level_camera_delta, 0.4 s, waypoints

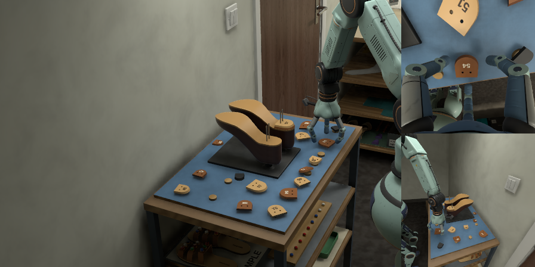R 384 955 1722, 0 100 0, 96 0 29, 76, tips 0 -46 147, 40 23 147, -39 23 146. Base. Camera 1001, -3 47 88, 100 7 0

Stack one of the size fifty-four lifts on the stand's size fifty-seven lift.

R500517500500500500486t500509500i493495500m508495500 B500500500
